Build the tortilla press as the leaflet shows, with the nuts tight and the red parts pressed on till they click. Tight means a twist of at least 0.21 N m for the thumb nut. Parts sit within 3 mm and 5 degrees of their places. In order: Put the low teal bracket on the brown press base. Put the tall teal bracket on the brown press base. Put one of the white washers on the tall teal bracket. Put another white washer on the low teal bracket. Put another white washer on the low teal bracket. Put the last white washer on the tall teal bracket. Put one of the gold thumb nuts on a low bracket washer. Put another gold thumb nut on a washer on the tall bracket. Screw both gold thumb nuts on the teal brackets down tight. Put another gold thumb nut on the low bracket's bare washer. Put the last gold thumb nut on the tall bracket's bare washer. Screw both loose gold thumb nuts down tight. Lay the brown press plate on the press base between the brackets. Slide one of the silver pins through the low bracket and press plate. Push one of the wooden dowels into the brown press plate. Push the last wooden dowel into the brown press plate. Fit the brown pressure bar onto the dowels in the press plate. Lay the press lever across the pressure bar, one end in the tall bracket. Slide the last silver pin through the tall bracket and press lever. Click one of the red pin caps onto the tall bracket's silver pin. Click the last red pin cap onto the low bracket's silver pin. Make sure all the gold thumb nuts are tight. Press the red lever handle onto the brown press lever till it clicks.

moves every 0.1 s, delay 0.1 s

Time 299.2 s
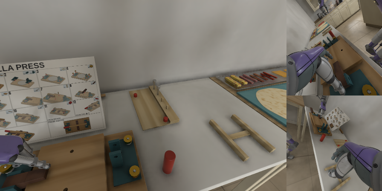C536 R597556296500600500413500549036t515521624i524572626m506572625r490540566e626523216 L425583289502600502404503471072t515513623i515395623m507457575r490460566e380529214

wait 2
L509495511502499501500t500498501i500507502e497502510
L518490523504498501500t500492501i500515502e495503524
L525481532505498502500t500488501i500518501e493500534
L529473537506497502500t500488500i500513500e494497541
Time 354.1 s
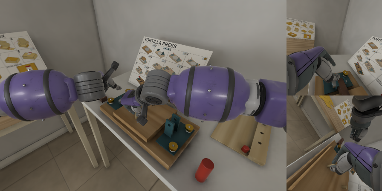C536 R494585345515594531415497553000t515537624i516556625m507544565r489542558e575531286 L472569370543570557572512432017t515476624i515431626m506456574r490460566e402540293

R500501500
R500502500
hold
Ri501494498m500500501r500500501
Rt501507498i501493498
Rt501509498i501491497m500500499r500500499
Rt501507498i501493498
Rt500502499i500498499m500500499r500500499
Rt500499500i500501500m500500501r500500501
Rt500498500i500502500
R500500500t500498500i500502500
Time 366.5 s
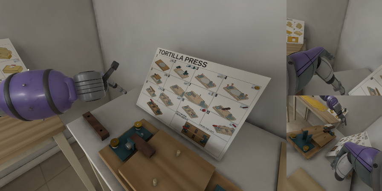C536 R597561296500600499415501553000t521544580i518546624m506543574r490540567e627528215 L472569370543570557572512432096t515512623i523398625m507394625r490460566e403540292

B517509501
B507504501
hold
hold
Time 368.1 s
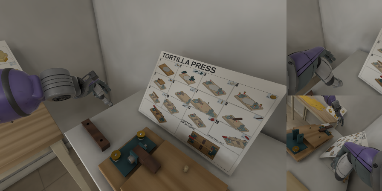C536 R597561296500600500415500553000t521544580i518546624m506543574r490540567e627528215 L466576358546586522528509404066t515493624i524411625m507413625r490460566e390535280

L491510485497524512500t500496500i500505500m500505500
L492510484498524513500t500497500i500501500m500502500
L493510483499525513500t501483498i499507500m500509499r500500498
L492511482500526513500t500499500i500501500m500501500r499500500
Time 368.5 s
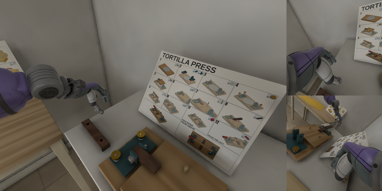C536 R597561296500600499415500553000t521544580i518546624m506543574r490540567e627528215 L462581349532595501485506401048t515483624i524420625m507421625r490460566e386533274

L491512481501526514500t501487498i500508499m500507499r500500499
L491513479503528515500t499507501i500498500m500497501r500500501
L491513477505529514500i500498500
L490513476505527513500
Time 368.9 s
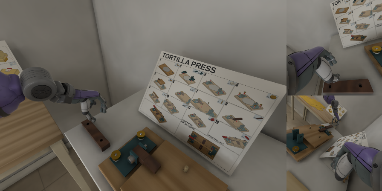C536 R597561296500600499415500553000t521544580i518546624m506543574r490540567e627528215 L457586341513599496451503413041t515479624i523424625m507423625r490460565e385532271

L491513478505523511500t500504500m500499500
L494508487503514506500
hold
hold
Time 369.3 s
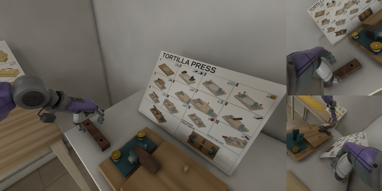C536 R597561296500600500415500553000t521544580i518546624m506543574r490540567e627528215 L454590334500600500429500430050t515486624i523421625m507421626r490460566e383531267

hold
L500508500
L500516500
L500518500
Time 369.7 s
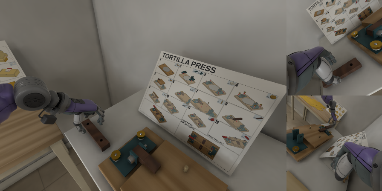C536 R597561296500600499415500553000t521544580i518546624m506543574r490540567e627528215 L454594334500600500429500430050t515486624i523421625m507421626r490460566e383532267

L500516500
L500514500
L500513500
L500510500
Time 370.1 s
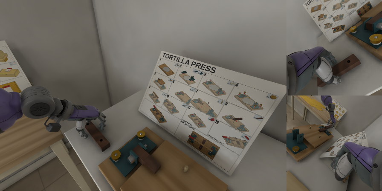C536 R597561296500600499415500553000t521544580i518546624m506543574r490540567e627528215 L454599334500600500429500429050t515486624i523421625m507421626r490460566e384533268

L501506500
L500503500
hold
hold
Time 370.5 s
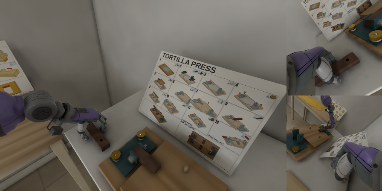C536 R597561296500600499415500553000t521544580i518546624m506543574r490540567e627528215 L454602334500600500429500429050t515486624i523421625m507421626r490460566e384534269

hold
Lt500494500i500505500m500505500
hold
Li500505500m500505500
Lt500496500i500505500m500505500
Lt500496500i500504500m500505500
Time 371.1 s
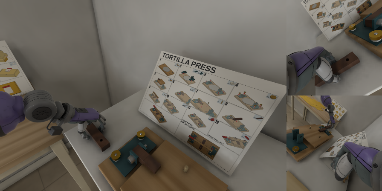C536 R597561296500600499415500553000t521544580i518546624m506543574r490540567e627528215 L454602334500600500429500429040t515481624i523426625m507426625r490460566e384534269

Lt500496500i500504500m500505500
Lt500496500i500504500m500506500
Lt500501500i500504500m500501500
Lt500499500i501500500m500501499
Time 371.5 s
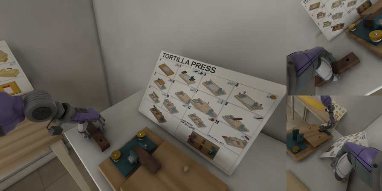C536 R597561296500600499415500553000t521544580i518546624m506543574r490540567e627528215 L454602334500600500429500429032t515478625i524431625m507431626r490460566e384534269

Lt501491498i500502499m500504498r500500499
Lt501482496i499505498m499508497r500500497
Lt502478494i498509498m499510497
Lr500500497
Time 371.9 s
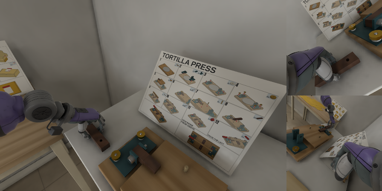C536 R597561296500600499415500553000t521544580i518546624m506543574r490540567e627528215 L454602334500600500429500429030t515476624i524431625m507431625r490460565e384534268

Li499510498m500511497r500500497
Lt501481495
Lr500500497
hold
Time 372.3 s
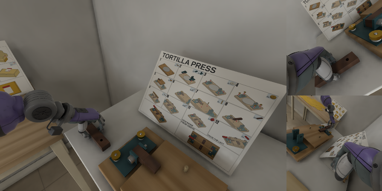C536 R597561296500600499415500553000t521544580i518546624m506543574r490540567e627528215 L454602334500600500429500429029t515475624i523431625m506432626r490460561e384534269

L501496500i499509498r500499497
L501489500500501500500
L503478497500506500500
L509466493500512500500r500499498
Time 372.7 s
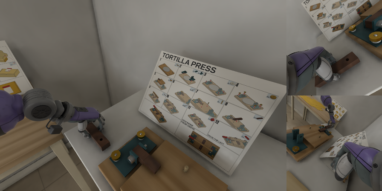C536 R597561296500600499415500553000t521544580i518546624m506543574r490540567e627528215 L454600334500600500429500430029t515476624i523432625m507432626r490459558e384533268

L518459488500518500500
L528456481500524500500e503493510
L536459474500527500500e508493517
L541464470500528500500e514496524
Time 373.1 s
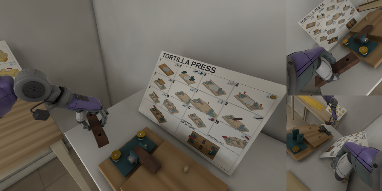C536 R597561296500600499415500553000t521544580i518546624m506543574r490540567e627528215 L463581328500600501411500455029t515476624i523432625m507432626r490458556e385530271

L547471467499530500500e519497532
L549480465499531500500e524497536
L550487464500531500500e530498539
L552494463500531500500e535499541
